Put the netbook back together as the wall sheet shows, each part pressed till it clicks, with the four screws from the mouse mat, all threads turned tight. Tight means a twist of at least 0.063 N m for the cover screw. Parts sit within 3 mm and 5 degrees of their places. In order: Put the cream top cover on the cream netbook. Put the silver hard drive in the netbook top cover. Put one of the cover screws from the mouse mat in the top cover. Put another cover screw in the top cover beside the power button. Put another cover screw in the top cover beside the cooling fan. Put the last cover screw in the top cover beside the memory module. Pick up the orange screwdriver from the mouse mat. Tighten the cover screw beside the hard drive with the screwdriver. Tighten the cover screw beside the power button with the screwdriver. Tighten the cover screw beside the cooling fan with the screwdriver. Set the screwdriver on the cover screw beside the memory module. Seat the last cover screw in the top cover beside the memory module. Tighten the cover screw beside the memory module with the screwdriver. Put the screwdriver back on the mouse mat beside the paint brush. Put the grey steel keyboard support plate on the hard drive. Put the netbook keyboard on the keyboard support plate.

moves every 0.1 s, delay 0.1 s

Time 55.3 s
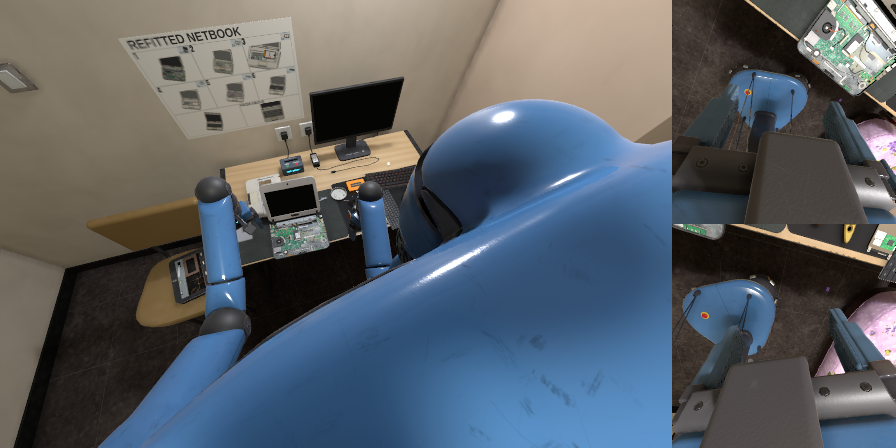C561 R522695351500600500577500564094e530651273 L423668333500600500577500564094e437634258 E460561

hold
B501500499
B505500495
B510500490
B514500485
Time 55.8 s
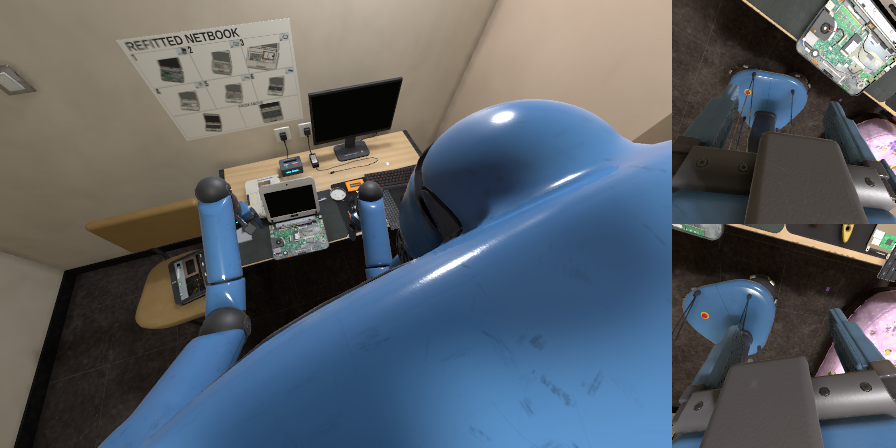C560 R522695351500600500577500564094e530651273 L423668333500600500577500564094e437634258 E460561

B519499480
B523499476
B526499472
B529499468
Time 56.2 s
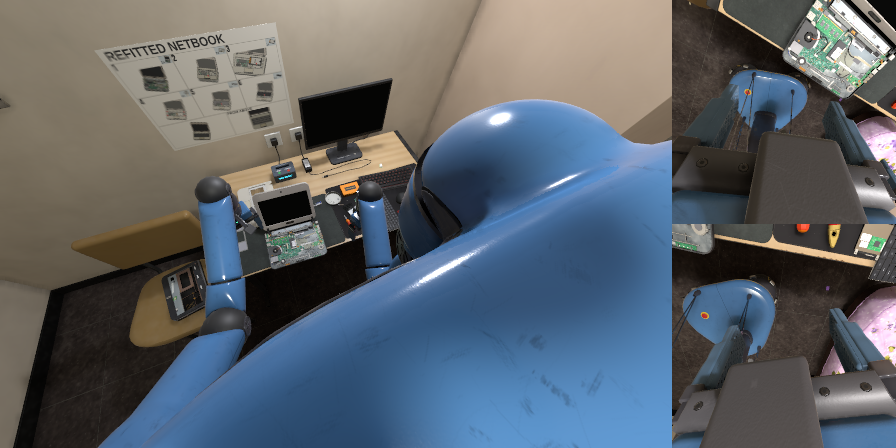C561 R522695351500600500577500564094e531651272 L423668333500600500577500564094e438634257 E460561

B532499466
B534499464
B536499462
B537498461
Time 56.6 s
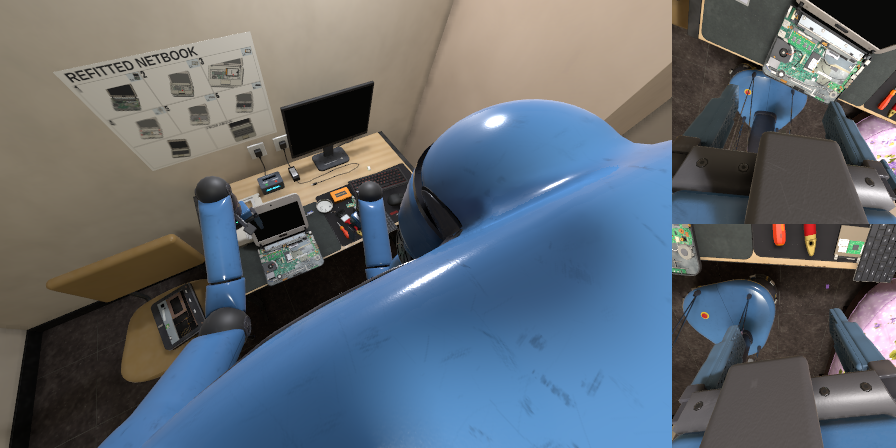C561 R522695351500600500577500564094e531651272 L423668333500600500577500564094e438634256 E460561

B537498461
B536499461
B535499463
B533498465
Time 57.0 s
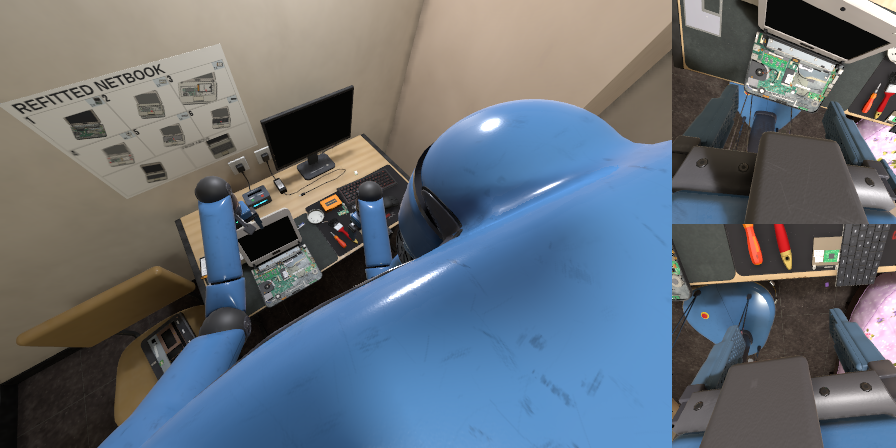C561 R522695351500600500577500564094e531651271 L423668333500600500577500564094e438634255 E460561

B531499467
B528499470
B525499473
B521499477
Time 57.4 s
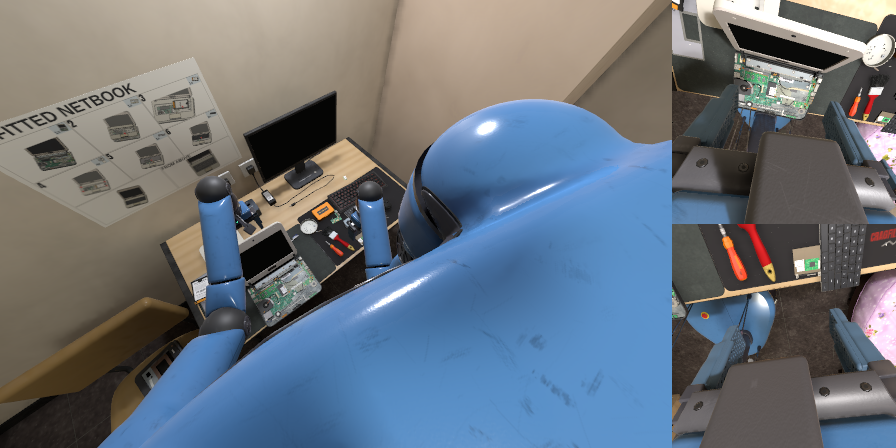C561 R522695351500600500577500564094e531651272 L423668333500600500577500564094e438634256 E460561

L501499499 B517500482
B512500487
B507500492
hold
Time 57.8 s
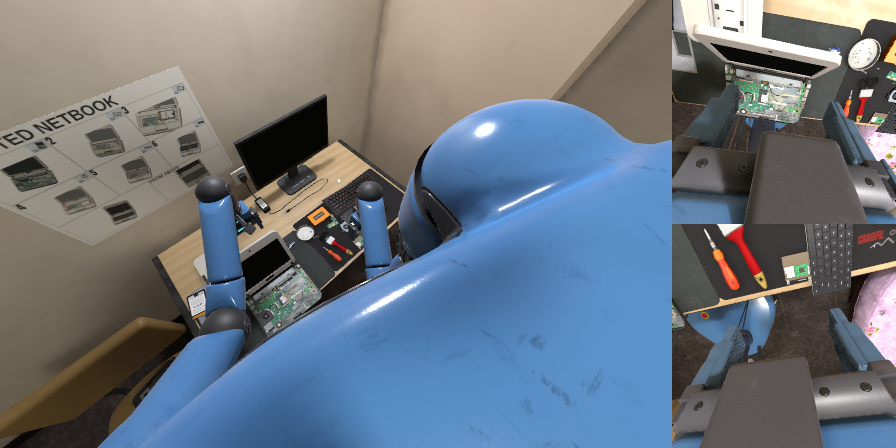C561 R522695351500600500577500564094e531651272 L423668333500600500577500564094e438634257 E460561

hold
hold
hold
hold
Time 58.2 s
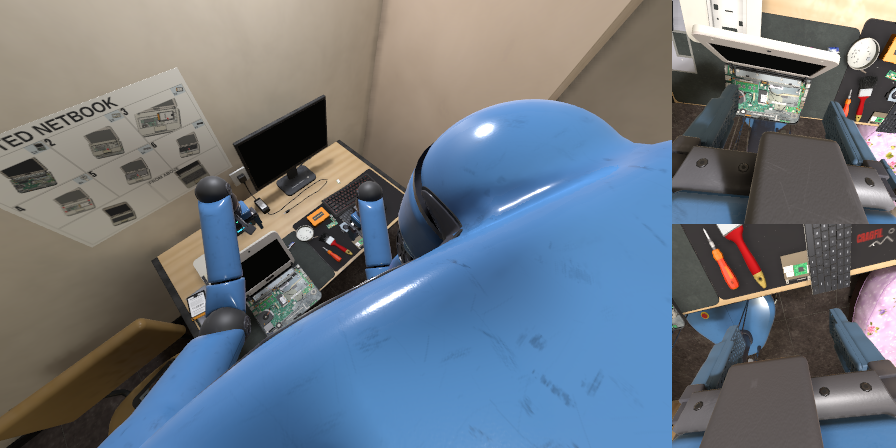C561 R522695351500600500577500564094e530651273 L423668333500600500577500564094e437634259 E460561

hold
E509500
E533500
E565499
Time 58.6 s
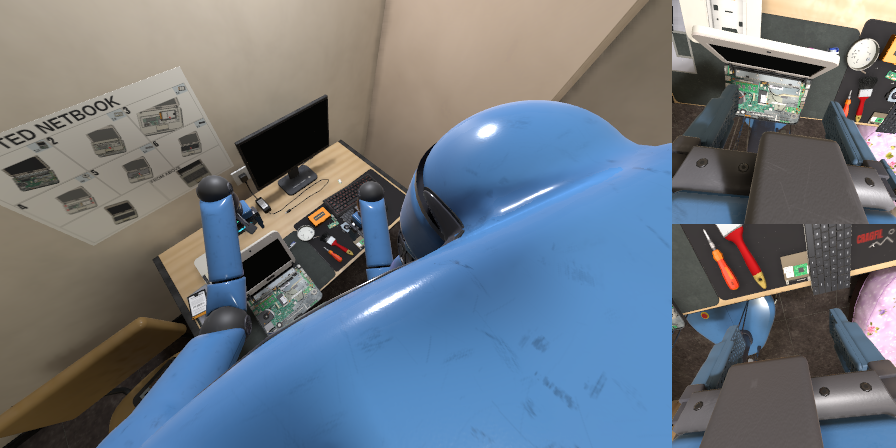C561 R525695350500600500578500563094e531651272 L425668335500600500578500563094e438634259 E461561

E594499
E609498
E603498
E577499
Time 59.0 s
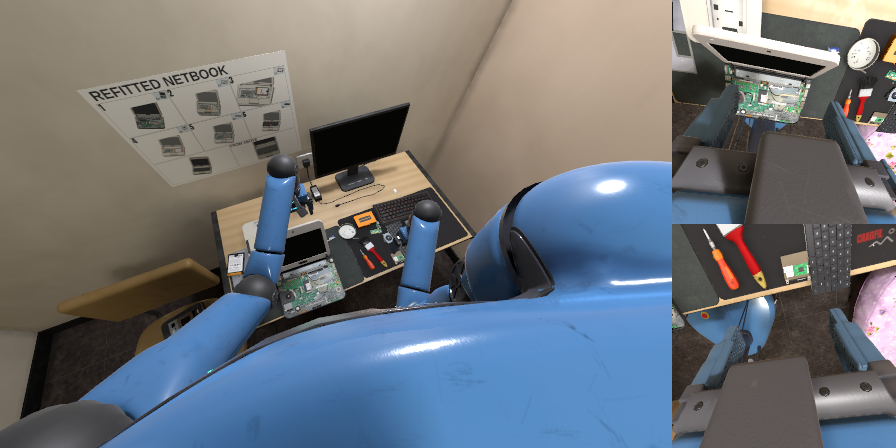C560 R568695330500600500596500528094e544651256 L470668354500600500596500528094e453634280 E483560

hold
hold
hold
hold
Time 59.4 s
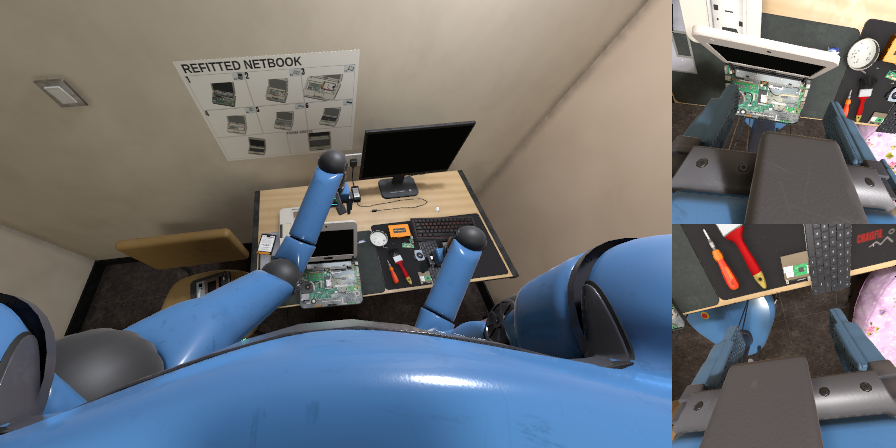C560 R587695314500600500600500508094e548651245 L495668357500600500600500508094e464634288 E495560

hold
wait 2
R510494505500490500500 L489507505500500500478
R520488510500481500500 L477514510499499500500
R523486512500478500500 L466522515498499500500
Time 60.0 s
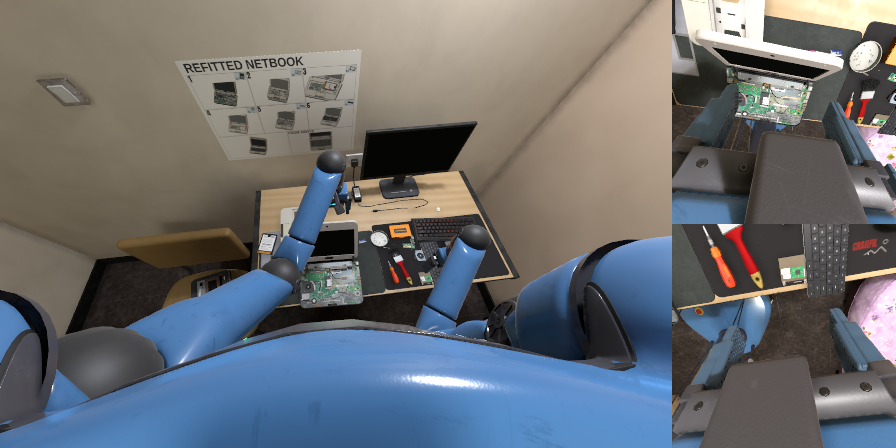C560 R590693315500600500598500518094e549651247 L492670359500600500600500508094e463634288 E495560

R521487512500479500500 L458527519498499501500
R513492507500487500500 L454529520
R503497502 L453528519500499500500
L453527518500498500500
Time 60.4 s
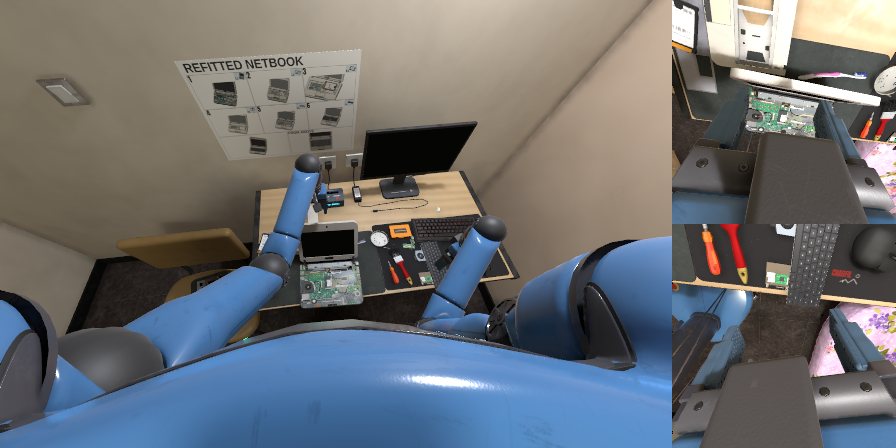C560 R597689318499600500591501541094e554651254 L474682366499600497600501509072e456634290 E495560

L453527518
L453527517
L452527517501500500500
L451527517502500500500
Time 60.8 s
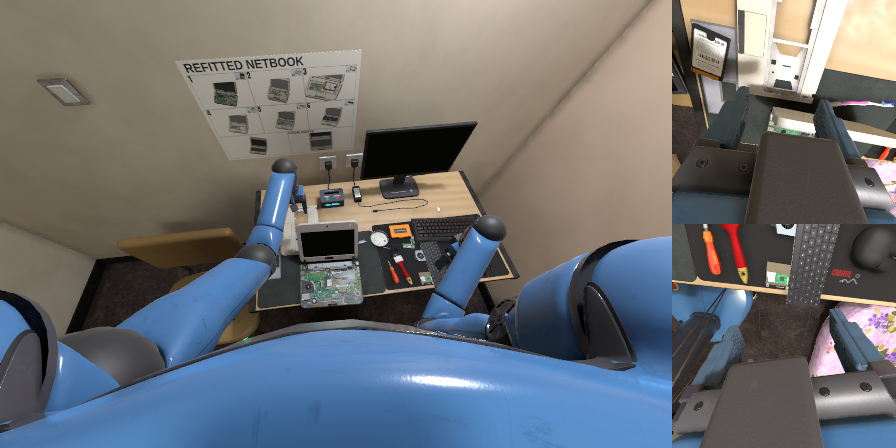C560 R597689319500600500591500541094e554651255 L453695375500600496599501511072e448631296 E495560

L453525516503500500500
L462519512
L474513508502500500500
L487506504
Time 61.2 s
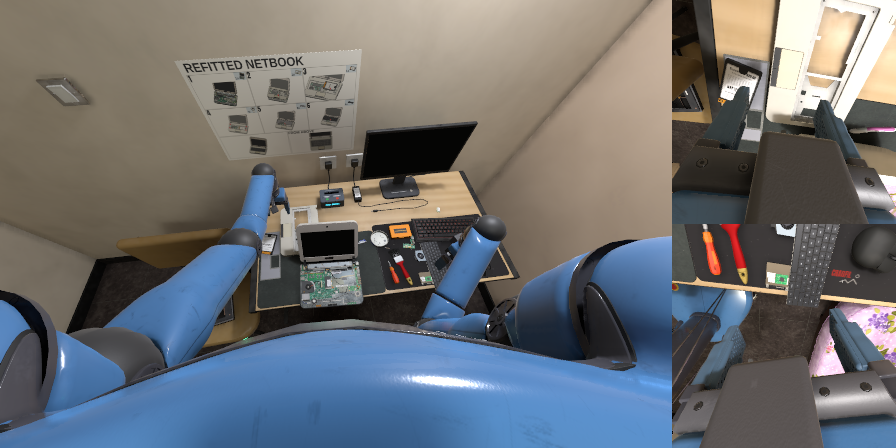C560 R597689319500600500591500541094e554651254 L435705380500600498599500511072e439625303 E495560

hold
hold
hold
R500500500 L500500500
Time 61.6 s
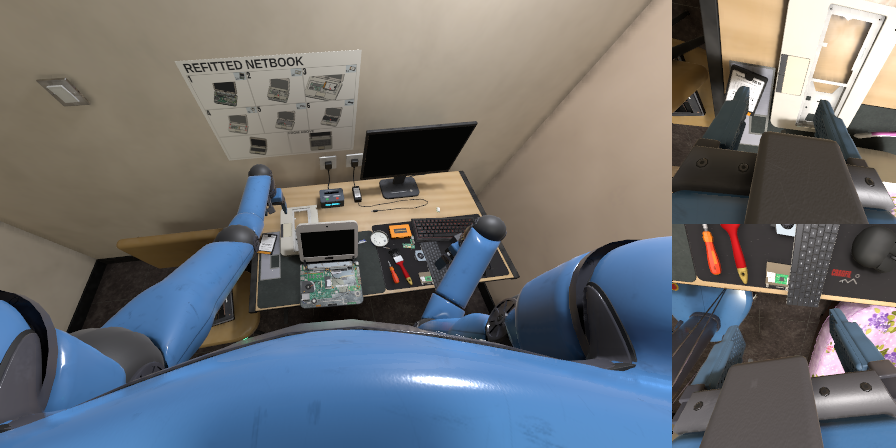C560 R597689319500600500591500541094e554651255 L433706381500600500599500511072e437623305 E495560

R500504500e500504500 L500504500e500505499
R500510500e500511500 L500511500e500512499
R500517499e500518500 L500518500e500519499
R500523500e499521499 L500523500e500521501
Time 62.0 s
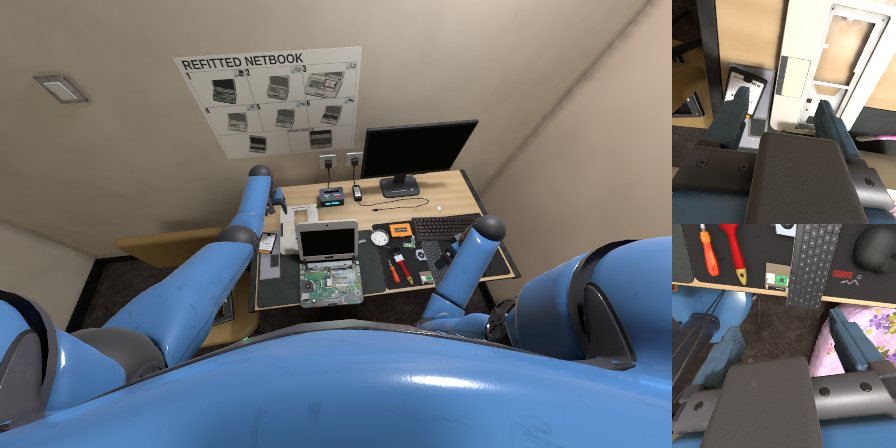C560 R597689319500600500591500541094e554650255 L433706381500600500599500511072e438622305 E495560

R500528500e499521499 L500527500e500518503
R500524500e499520499 L500524501e500518502
R500521500e500520500 L500520501e500520500
R500519500e500521500 L500518500e500522498
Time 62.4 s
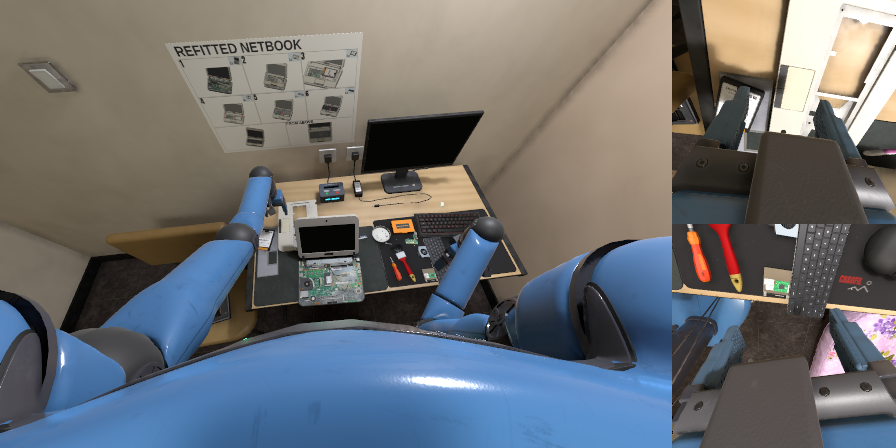C560 R597691319500600500591500541094e554649254 L433708381500600500599500511072e438621306 E495560

R500520500e500521500 L500520500e500522499
R500520500e500521500 L500521500e500522499
R500520500e500521500 L500520500e500522499
R500516500e500520501 L500516500e500524497
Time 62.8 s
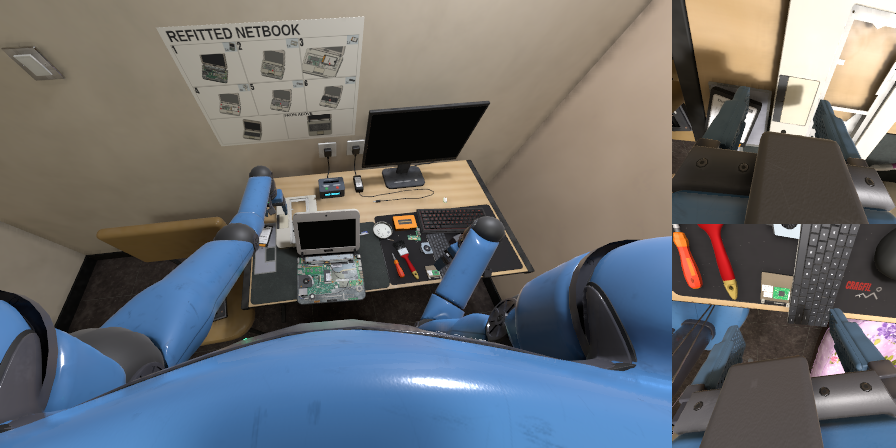C560 R597690319500600500591500541094e554649254 L433707381500600500599500511072e438621306 E495560

R500510500e501516501 L500510500e500520496
Le500509498
hold
R500500499
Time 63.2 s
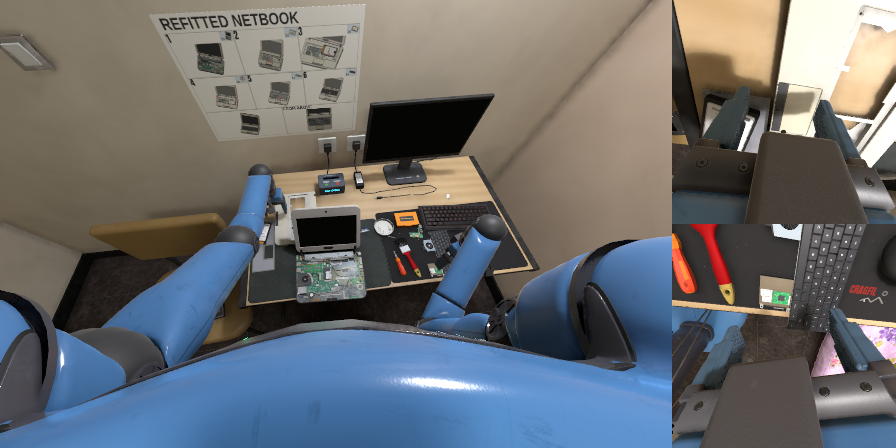C560 R597688319500600500591500541094e554651255 L433705381500600500599500511072e438623305 E495560

hold
hold
L504502500
L508505500500499500500
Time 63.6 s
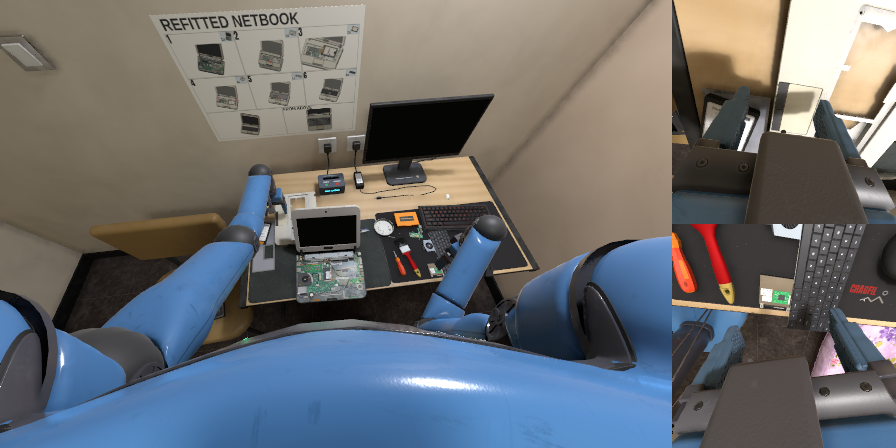C560 R597689319500600500591500541094e554651255 L433706381500600500599500511072e438623305 E495560

L510507501
L511508501
L507508500
L502508500500499499500
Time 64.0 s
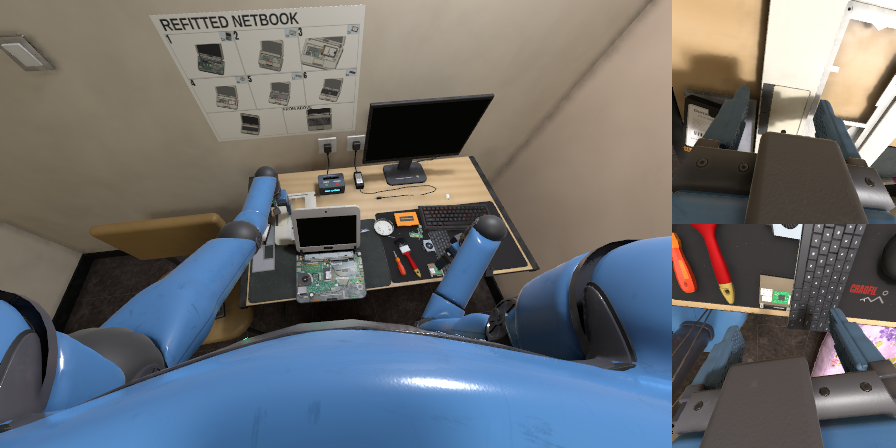C560 R597689319500600500591500541094e554651255 L437709381500600499599500512072e439621307 E495560

L500505500
L500503500
hold
hold
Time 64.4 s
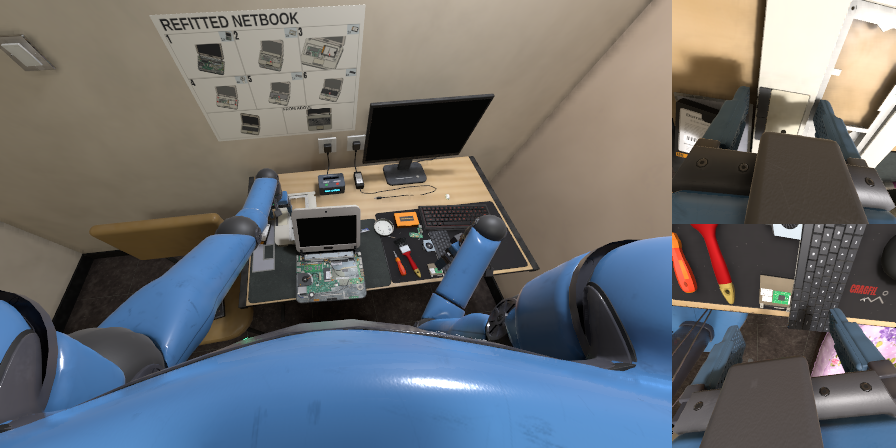C560 R597689319500600500591500541094e554651255 L438711381501600500599499513072e440619309 E495560

L500500500
hold
hold
L500500500500500500468
hold
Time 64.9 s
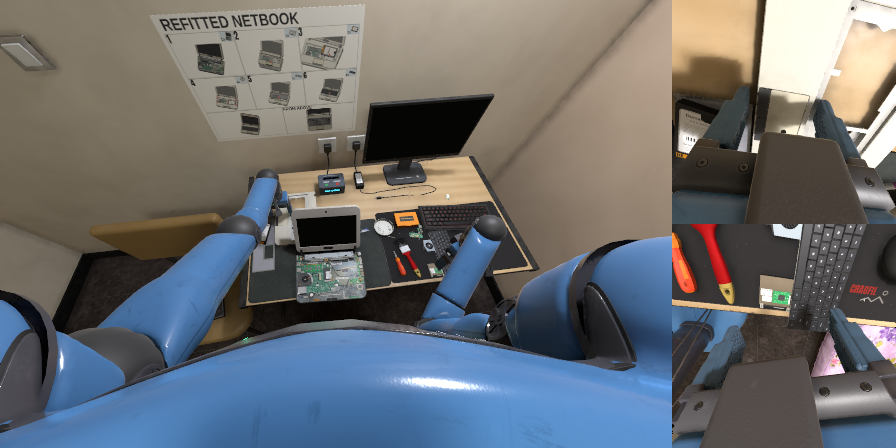C560 R597689319500600500591500541094e554651255 L438711381501600500599499513072e440619309 E495560

hold
hold
hold
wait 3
L498496501
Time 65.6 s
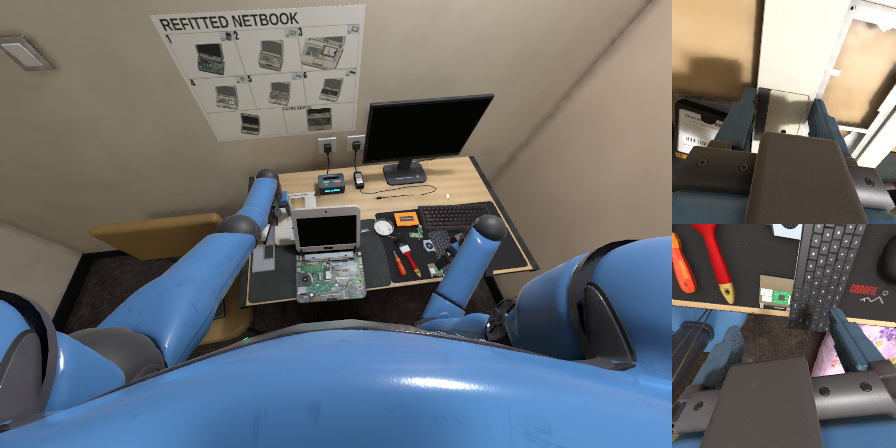C560 R597689319500600500591500541094e554651255 L438711381501600499599499513058e440619309 E495560

L495492502
L488487502
L480483501501500501500
L466481500502498504500
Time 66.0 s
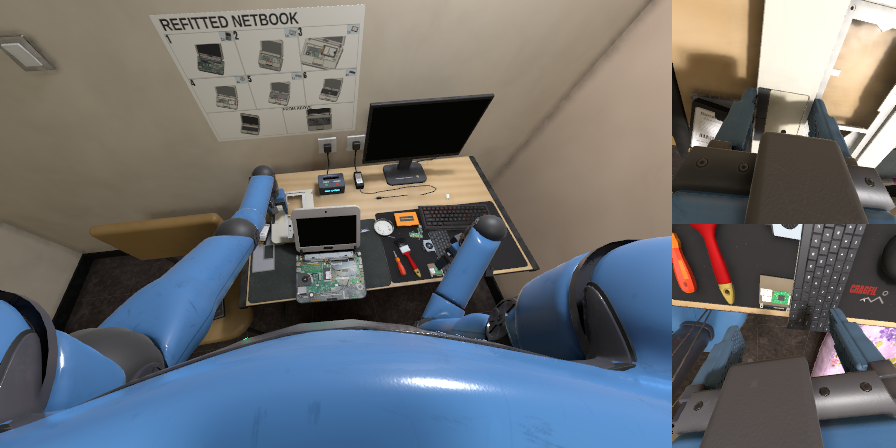C560 R597689319500600500591500541094e554651255 L434707382501600500599499513058e438620308 E495560

L453479498502496507500
L449477491502495509500
L453478481501495510500
L467482465499496510500
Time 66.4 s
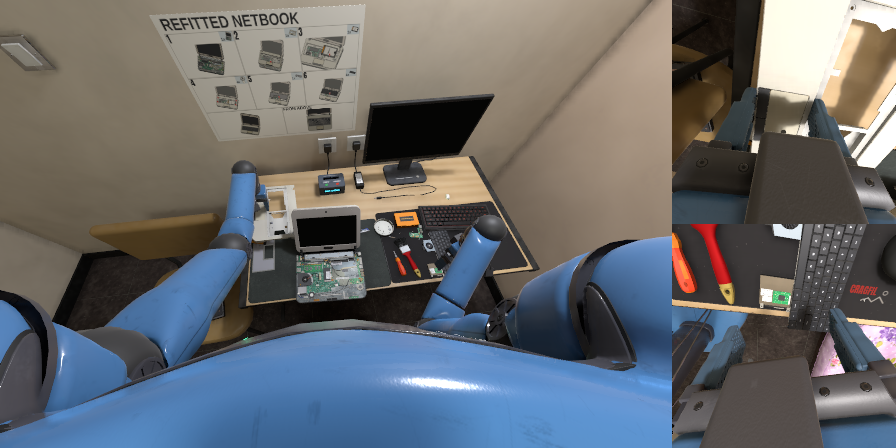C560 R597689319500600500591500541094e554651254 L414698380489599503598510519058e433626301 E495560

L484487452497497510500
L499492444496497508500
L509494442496497505500
L514496442496496503500
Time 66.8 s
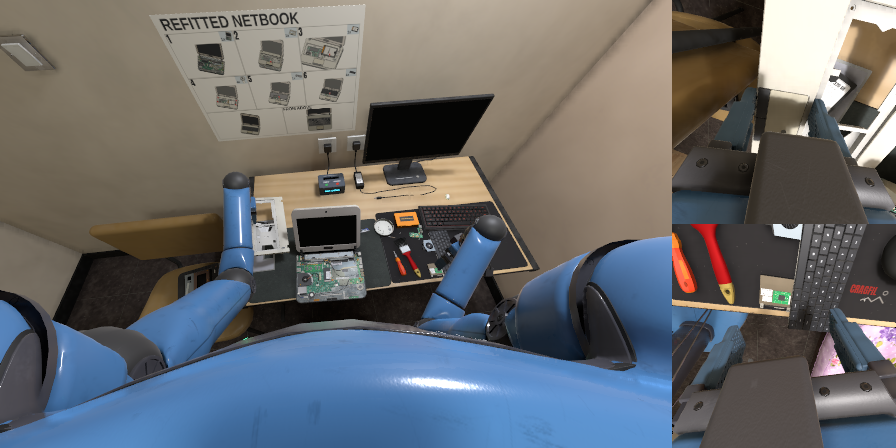C560 R597689319500600500591500541094e554651255 L408692359477597499595523523058e434640283 E495560

L515497443498494501500
L515496444500490500500
L517495444502486499500
L522494446504481498500
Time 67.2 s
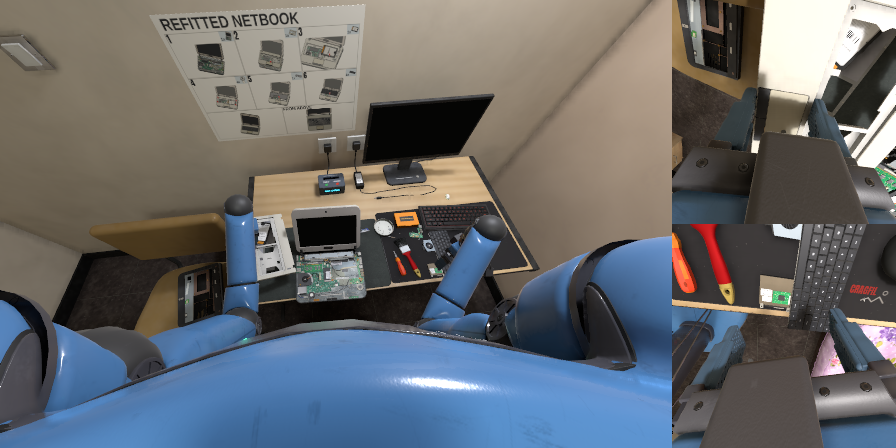C560 R597689319500600500591500541094e554651255 L414690334476597496591524534058e439648261 E495560

L528494449506475497500
L536496455508470497500
L543498461509466496500
L548502468509464495500
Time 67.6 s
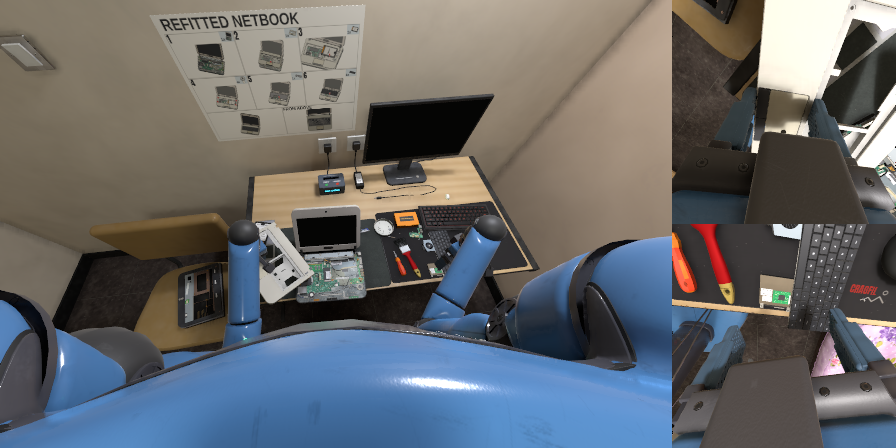C560 R597689319500600500591500541094e554651255 L428688313481598498570515570058e442651239 E495560

L552505474508465494500
L555508479506468494500
L557511482504471494500
L557513486503475494500
